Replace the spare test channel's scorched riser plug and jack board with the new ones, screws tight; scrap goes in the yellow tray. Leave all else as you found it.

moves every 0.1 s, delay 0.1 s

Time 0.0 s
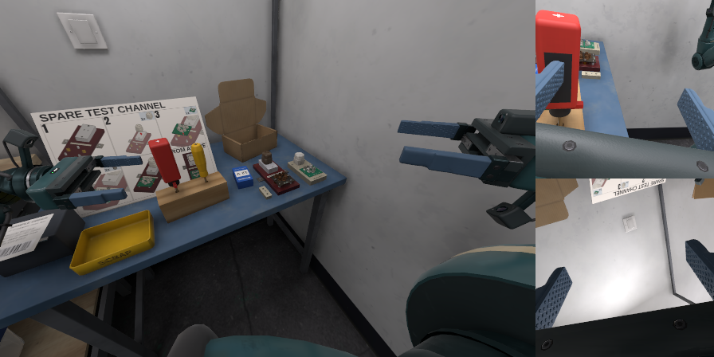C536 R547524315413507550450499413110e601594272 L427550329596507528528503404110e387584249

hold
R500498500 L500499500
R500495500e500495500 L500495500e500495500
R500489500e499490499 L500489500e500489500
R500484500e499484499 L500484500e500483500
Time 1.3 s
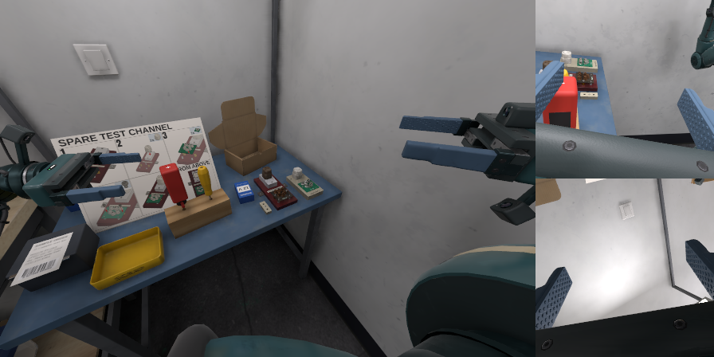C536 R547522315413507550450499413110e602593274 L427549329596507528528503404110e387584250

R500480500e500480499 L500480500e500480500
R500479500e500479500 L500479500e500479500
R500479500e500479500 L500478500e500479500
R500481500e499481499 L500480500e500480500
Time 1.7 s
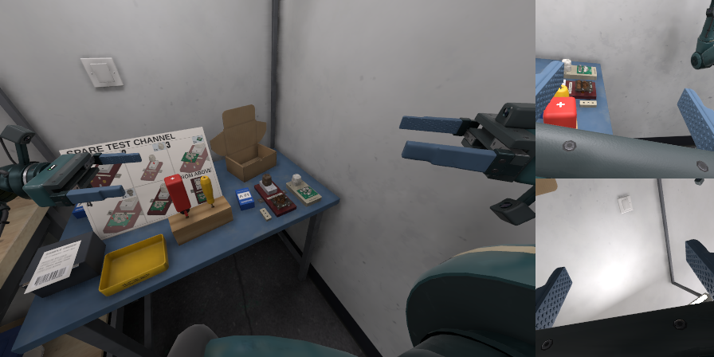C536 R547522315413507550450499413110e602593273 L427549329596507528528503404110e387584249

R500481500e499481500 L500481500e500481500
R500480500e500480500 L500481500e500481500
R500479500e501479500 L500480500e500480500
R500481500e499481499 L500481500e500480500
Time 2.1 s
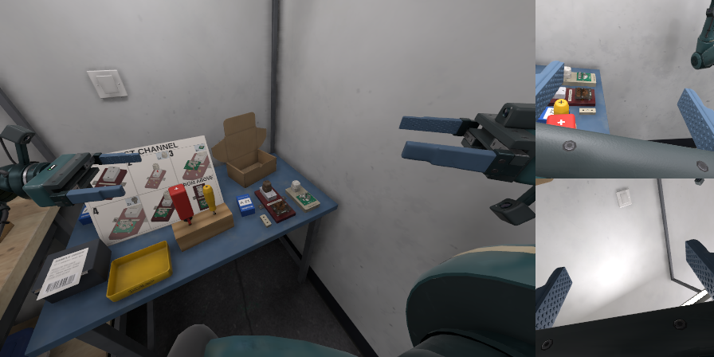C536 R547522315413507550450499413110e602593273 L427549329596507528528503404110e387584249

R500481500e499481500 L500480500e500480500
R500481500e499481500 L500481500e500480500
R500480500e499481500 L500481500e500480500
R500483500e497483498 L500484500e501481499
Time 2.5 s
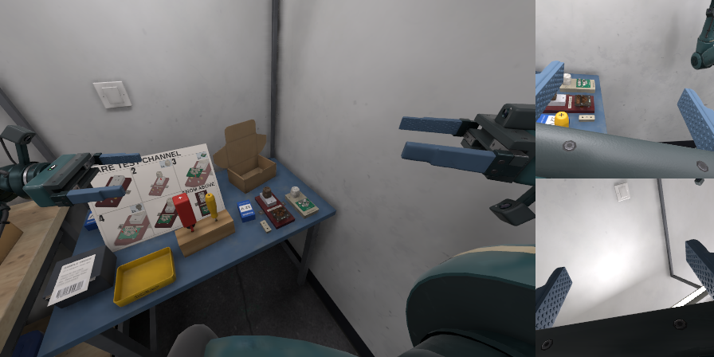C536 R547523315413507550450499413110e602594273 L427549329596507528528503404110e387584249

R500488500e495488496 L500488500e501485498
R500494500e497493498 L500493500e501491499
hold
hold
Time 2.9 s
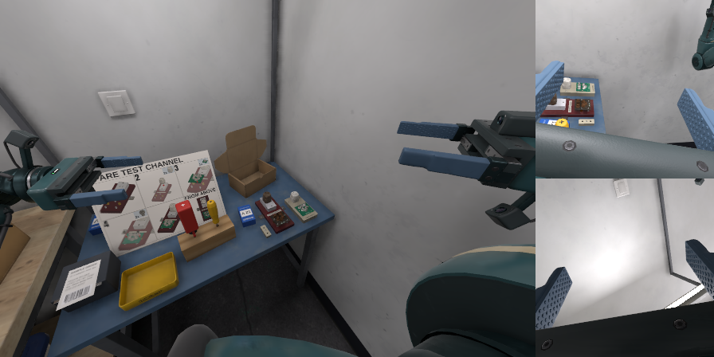C536 R547525315413507550450499413110e600594272 L427551329596507528528503404110e387584249

hold
hold
R500499500
B500500503
B500500513
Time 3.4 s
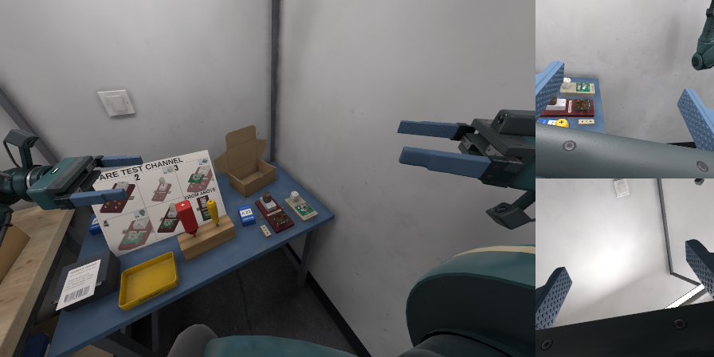C536 R547524315413507550450499413110e601594272 L427550329596507528528503404110e387584249

B500500528
L499500500 B500500543
B500500555
B500500564
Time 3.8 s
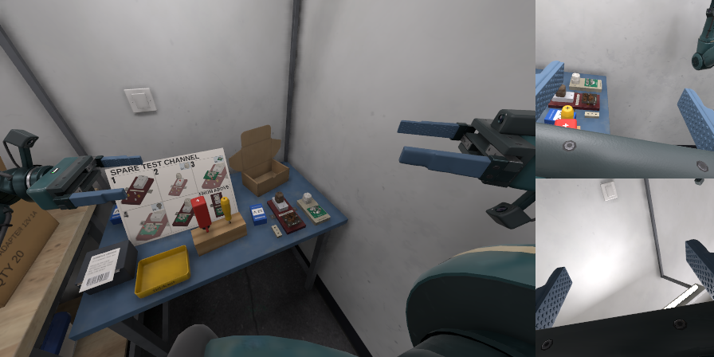C536 R547524315413507550450499413110e602594270 L427550329596507528528503404110e388584251

B500500569
B500500570
B500500567
B500500561
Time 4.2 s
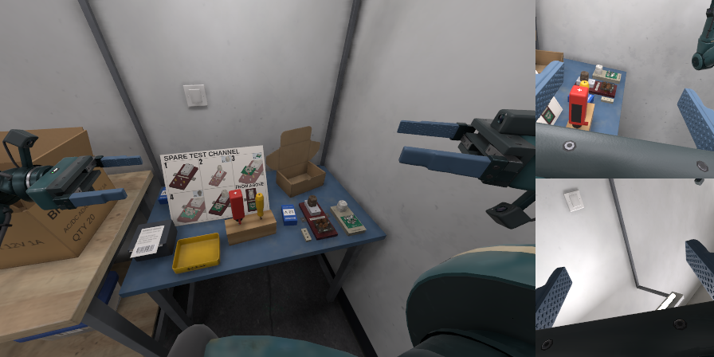C536 R547524315413507549450499413110e602594270 L427550329596507529528503404110e388584252

B500500551
B500500539
B500500524
hold
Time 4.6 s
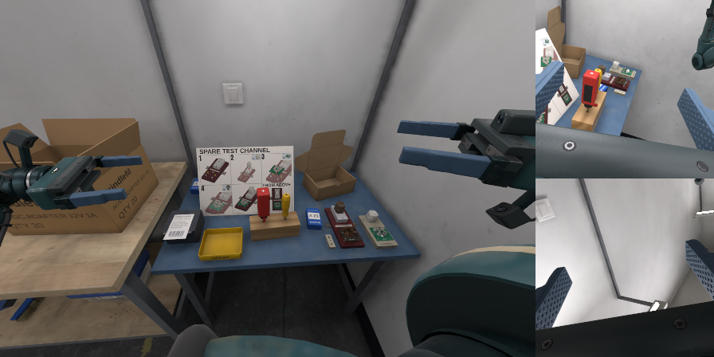C536 R547524315413507549450499413110e601594272 L427550329596506529528503404110e388584250

hold
hold
hold
hold
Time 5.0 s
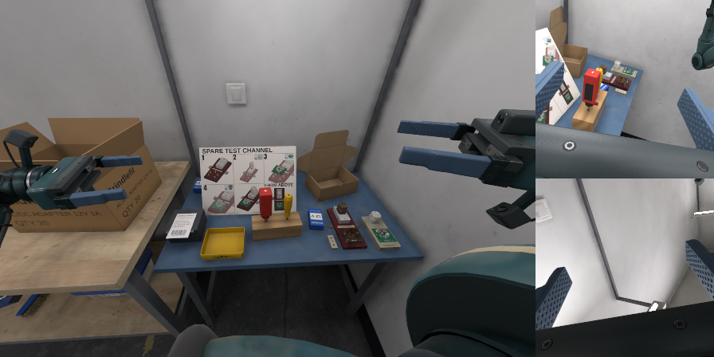C536 R547524315413507550450499413110e601594273 L427550329596507528528503404110e387584249

hold
R499499499500499501500
R497497497501497502500
R494494495502495503500
R491491493502492505500e499500502
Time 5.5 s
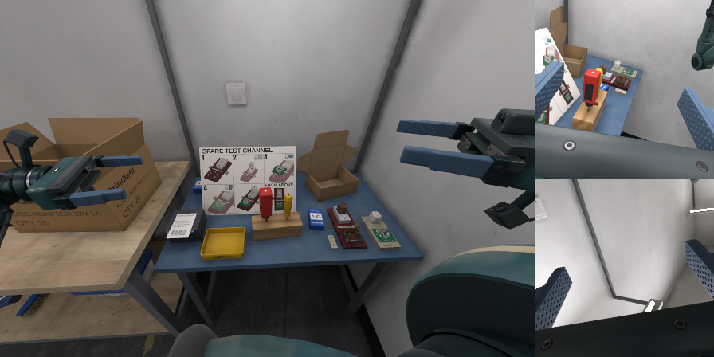C536 R546523314412505547453499412110e600594273 L427550329596507528528503404110e387584249

R488488490503489507500e499500502
R487484486503487509500e498500504
R487480483503485511500e496501507
R488477481504484513500e495501507
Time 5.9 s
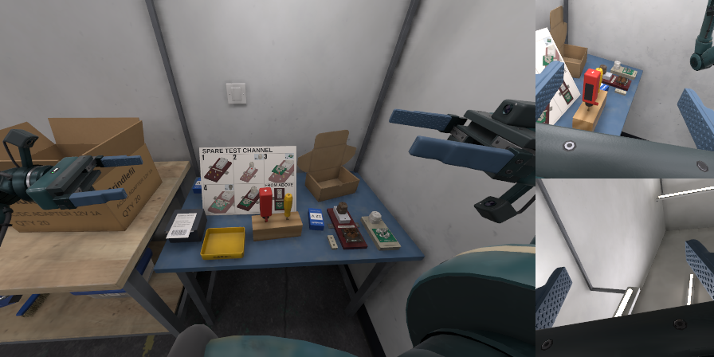C536 R540517309405493531469498405110e600594274 L427550329596507528528503404110e387584249

R491473480503482516500e494502508
R495470479502480518500e494502509
R499467480500479520500e493502510
R505465482498479523500e492502510
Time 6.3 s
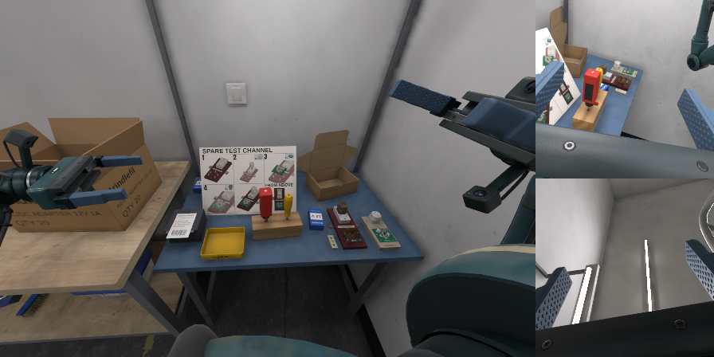C536 R537505300405469503498498400110e598595278 L427550329596507528528503404110e387584249

R511463487495479525500e491503511
R516463494492478526500e490501512
R520463503488478526500e490501512
R522466514484479525500e490501513
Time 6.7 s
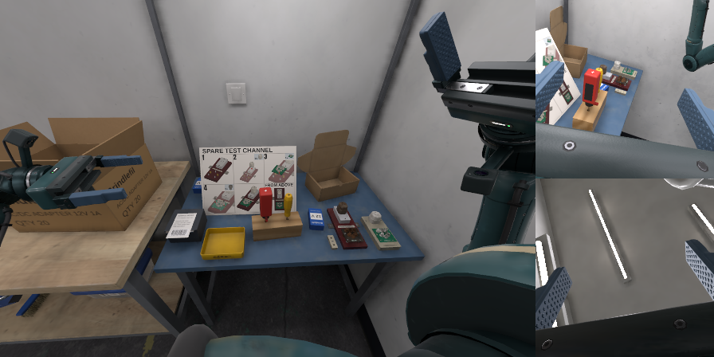C536 R542489295426436479532494406110e594595283 L427550329596507528528503404110e387584249

R521470526480479524500e489501513
R516475539475479522500e488500514
R507483550471480518500e488500514
R495492559468480513500e489499514
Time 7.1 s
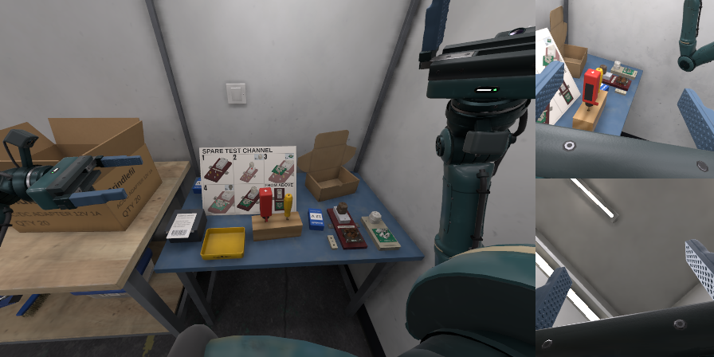C536 R550476308459410486564482425110e590595289 L427550329596507528528503404110e387584249

R481502564466480507500e488498514
R465513565464479501500e488498514
R448523560463478495500e488497514
R433533551464477489500e489496514
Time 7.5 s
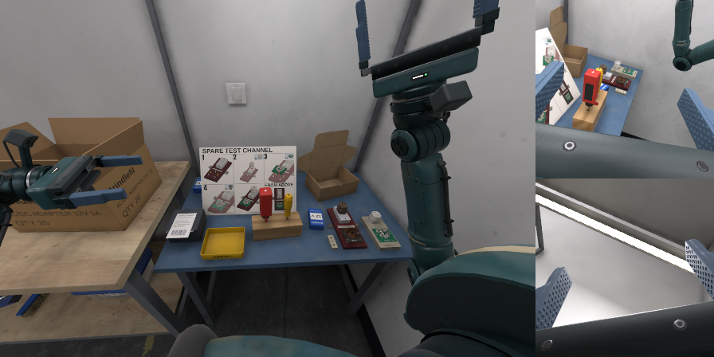C536 R539478336465409523584458465110e585594295 L427550329596507528528503404110e387584249

R420544536467475483500e489495514
R410551519469472478500e490492516
R408552505472471474500e493483522
R418549496475474473500e497474526
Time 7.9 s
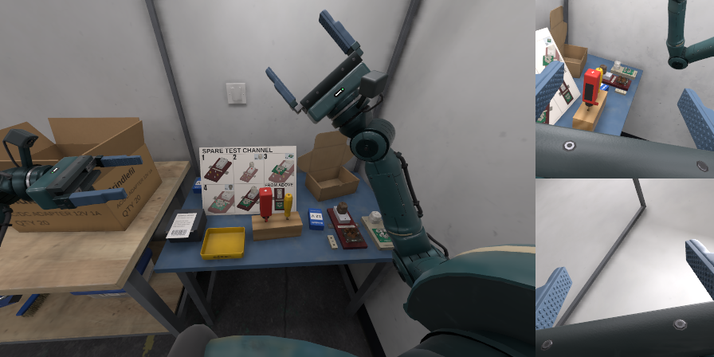C536 R503497349430441541570433524110e579592302 L427550329596507528528503404110e387584249

R431548493477479473500e501469527
R444551492478483472500e502466525
R457555492479486471500e503466521
R470556492480489471500e504466518
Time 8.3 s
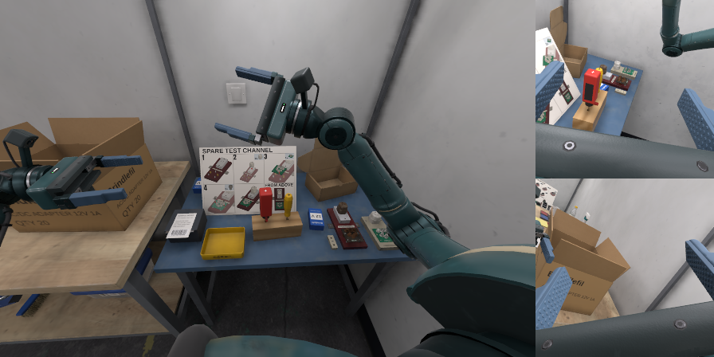C536 R474519347405489528527428564110e578580313 L427550329596507528528503404110e387584249

R482556493481493471500e504467516
R493555494483496471500e504468513
R502551496484497473500e504470510
R510547498484499474500e505471508
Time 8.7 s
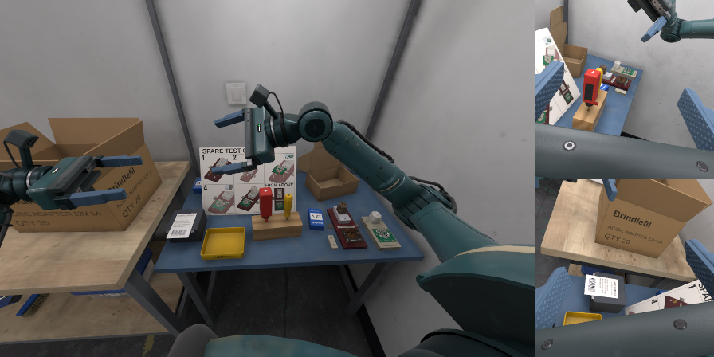C536 R467544344408536515492445583110e579567320 L427551329596507528528503404110e387584249

R517542499485502475500e506474506
R521536500487503477500e504474505
R524531501488503479500e505477503
R526526502489504481500e503480502
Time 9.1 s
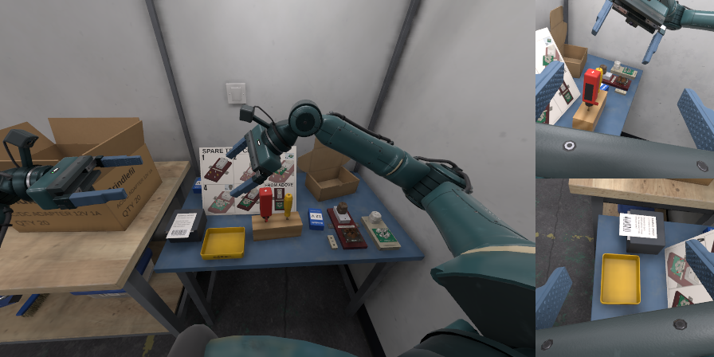C536 R475561344427568506480470593110e582555323 L427550329596507528528503404110e387584249

R526521502490505483500e503483501
R525517501491505485500e504485500
R522514500493504487500e503486500
R520510501494503489500e502488500
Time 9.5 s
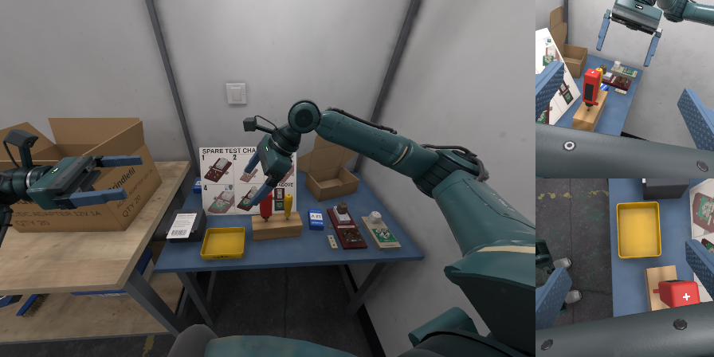C536 R486571344446584499482489598110e584547323 L427550329596507528528503404110e387584249

R517507501495503491500e501491500
R513505500496503493500e501492500
R509504500497502495500e501494500
R505502500498501497500
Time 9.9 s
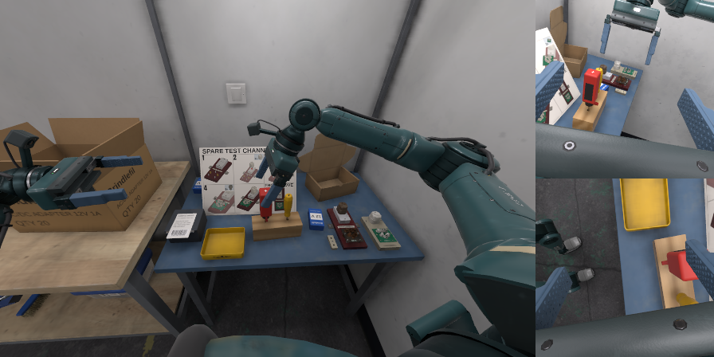C536 R493574345457590495485499599110e585543323 L427550329596507528528503404110e387584249

R502501500
hold
hold
R500506511501500496460
R501512523502500491460
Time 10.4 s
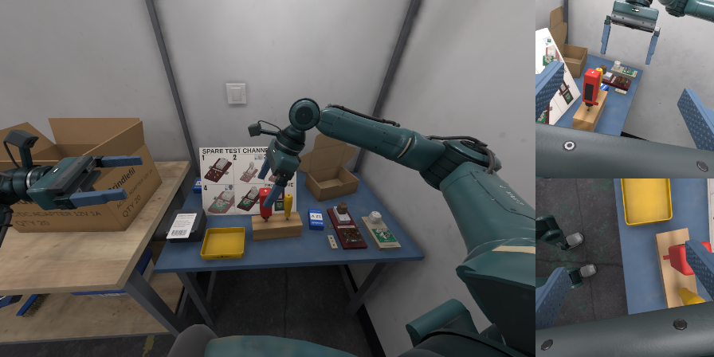C536 R494574345458591494486500599110e585542323 L427551329596507528528503404110e387584249

R502517533502500485462
R503519538503500481500
R503521539503500479500
R503521536503500480500
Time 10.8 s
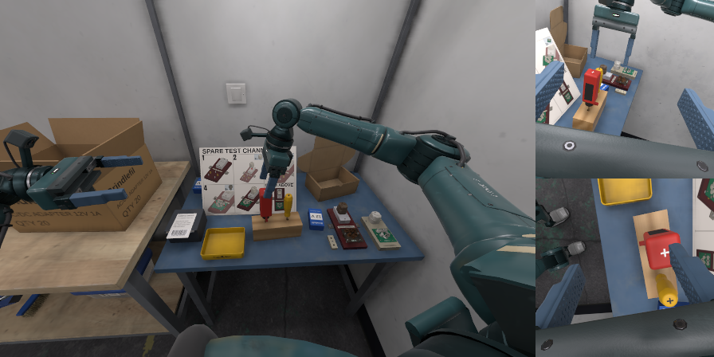C536 R495581358478597497486500599077e573541328 L427551329596507528528503404110e387584249

R502520526503500486500
R502518514502500492500
R502512506
R501504502501500499500
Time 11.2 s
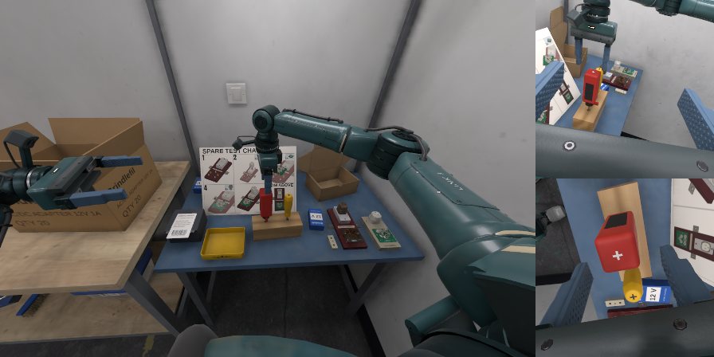C536 R496589369499600499486501599066e560541331 L427551329596507528528503404110e387584249

hold
hold
R500511496e504503499
R500523492500501500500e505507499
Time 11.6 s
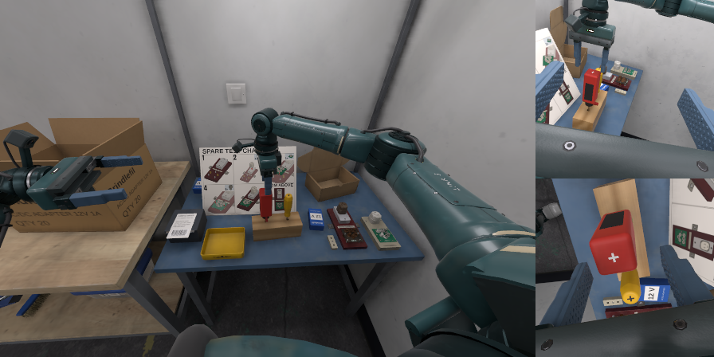C536 R496590370500600500486500599066e559541331 L427551329596507528528503404110e387584249

R501531493500502500500
R500533497
R500532500
R500526500
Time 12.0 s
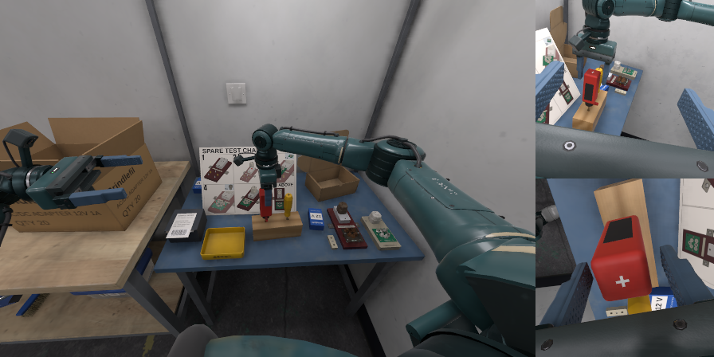C536 R496602367500600500488500599066e561546330 L427550329596507528528503404110e387584249

R500515500
hold
hold
R500500500500500500460
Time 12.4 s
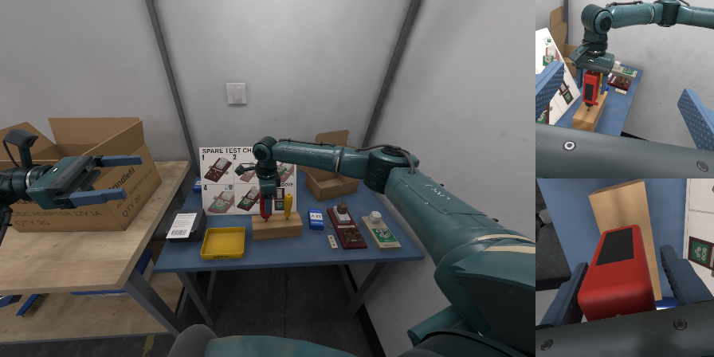C536 R496610368500600500488500599066e560550330 L427550329596507528528503404110e387584249

R501500500500500500460
R501500500500500500460
R500500500500500500460
R500500500500500500460
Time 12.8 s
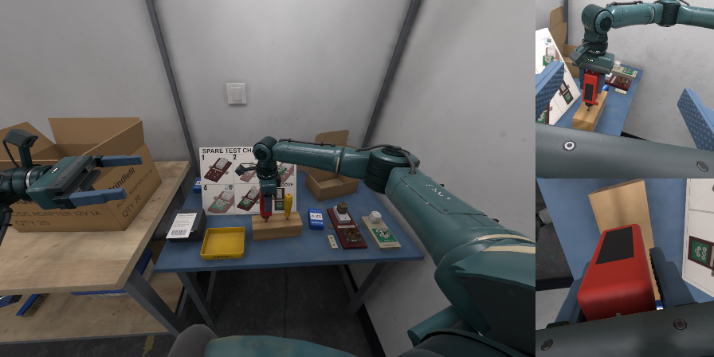C536 R496610368500600500488500599043e560549330 L427550329596507528528503404110e387584249

R500500499500500500490
R500500499500500500490
R500500499499500500490
hold
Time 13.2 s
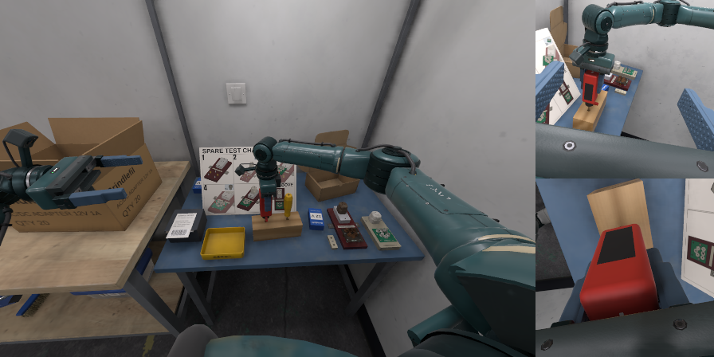C536 R496610368500600501488499599042e561549330 L427550329596507528528503404110e387584249

hold
hold
hold
R500487499 L509509501500499501500
R500472500 L518520502499498501500
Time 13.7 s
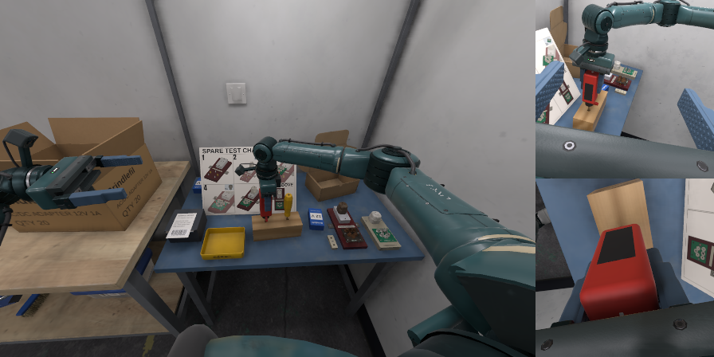C536 R496609367500600501488499599042e561549330 L427551329596507529529503404110e387584249

R499460501 L526528502498496502500
R499456501e501478501 L530533503498494503500
R499458500e499479501 L533537503498494504500
R499463499500499500500e500484501 L533539503497493505500
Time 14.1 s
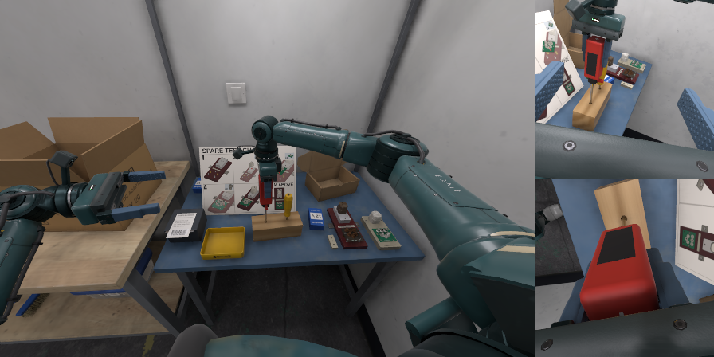C536 R496592368500600500488500599042e561542330 L439563330593511535535502406110e391590245

R499475495500497500500e502488499 L534540504497492505500
R497487489500495500500 L535540504497492505500
R494497478500489500500 L535538505497493505500
R491503468500483500500 L535536506497493504500
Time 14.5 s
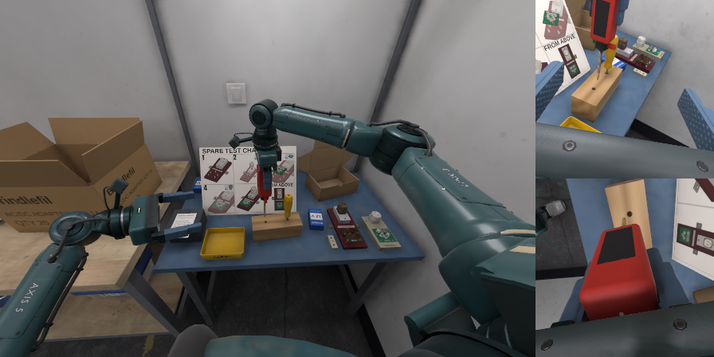C536 R495584364500600500482500598042e561538330 L454581332587520544545501411110e396598239

R490508463500479500500 L534533508497494504500
R490509463500478500500 L533528510498495503500
R491508468499483500500 L528520511499497502500
R493505475499489500500 L521511511
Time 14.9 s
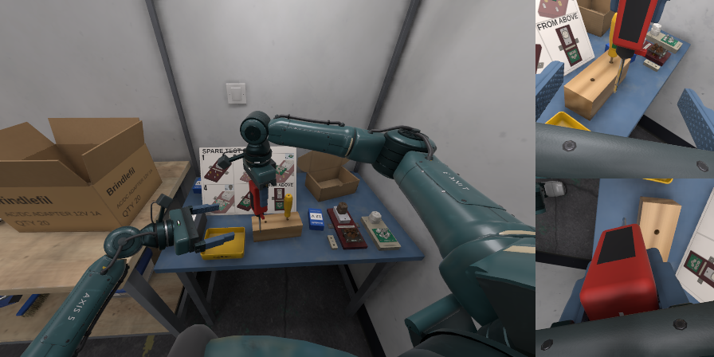C536 R490588348501600501453499588042e563540330 L469595336583525551552500415110e403603239

R496502486 L511504507
hold
hold
L500500500
R500499500500499500500 L502501501
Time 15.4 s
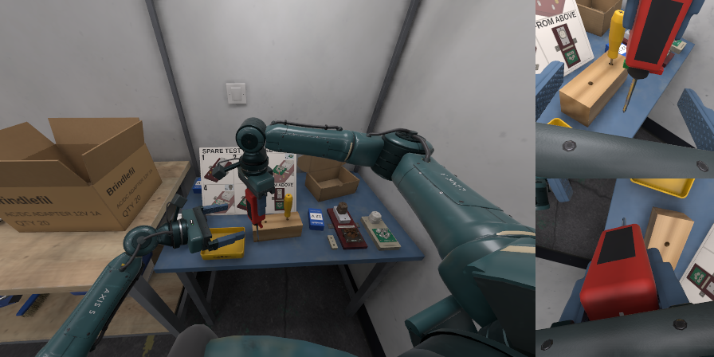C536 R489589343501600500447500585042e562541330 L473596338582526551553500415110e407604242

L510504505500499500500e510503504
L518507510e516504509
L524510514
L525510515
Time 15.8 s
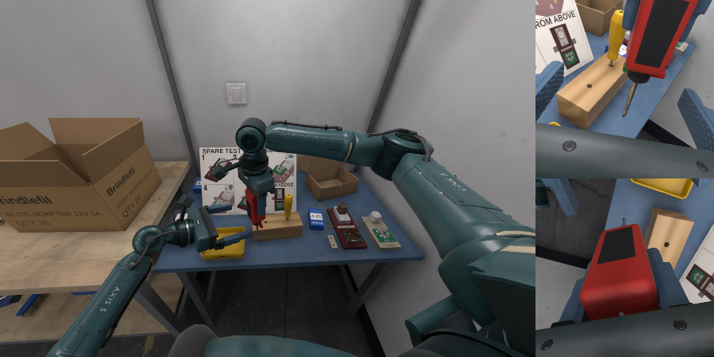C536 R489589343501600500446500584042e562541330 L478598341582526552553500415110e411605244

L522509513500499500500
L516507511
L507504509
L499501508
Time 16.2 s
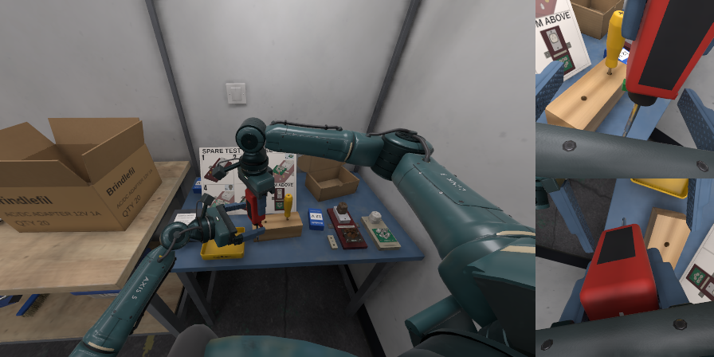C536 R489589343501600500446500584042e562541330 L487602347581525552554500416110e417605249

L495499508
L495499507
L497499505
R500499500 L499500501
